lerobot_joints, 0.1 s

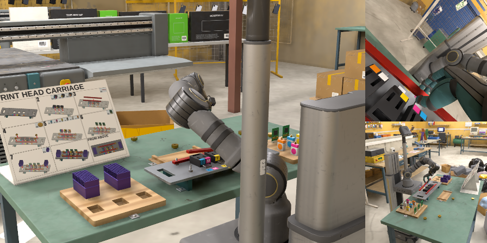R joints -41 52 -83 88 24 114 132, 375 -94 924, -2 1 -100, -100 0 2, 10, tips 13 26 104, 20 49 106, 6 49 105. Torso joints 428. Base. Camera -715 790 1390, 79 -55 -26, -57 -82 -1
{"j1.pos": -40.9, "j2.pos": 51.6, "j3.pos": -83.4, "j4.pos": 87.6, "j5.pos": 24.5, "j6.pos": 113.9, "j7.pos": 131.6, "grip.pos": 13, "thumb_x.pos": 13.2, "thumb_y.pos": 26.0, "thumb_z.pos": 104.3, "index_x.pos": 20.3, "index_y.pos": 49.0, "index_z.pos": 105.8, "middle_x.pos": 5.9, "middle_y.pos": 49.1, "middle_z.pos": 104.9, "t1.pos": 428.0, "forward.pos": 0.0, "left.pos": 0.0, "turn_left.pos": 0.0}

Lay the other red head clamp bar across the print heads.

{"j1.pos": -41.2, "j2.pos": 51.7, "j3.pos": -83.4, "j4.pos": 88.1, "j5.pos": 24.6, "j6.pos": 113.5, "j7.pos": 131.7, "grip.pos": 0, "thumb_x.pos": 15.7, "thumb_y.pos": 47.2, "thumb_z.pos": 96.2, "index_x.pos": 17.9, "index_y.pos": 37.2, "index_z.pos": 101.4, "middle_x.pos": 4.4, "middle_y.pos": 39.4, "middle_z.pos": 100.7, "t1.pos": 428.0, "forward.pos": 0.0, "left.pos": 0.0, "turn_left.pos": 0.0}
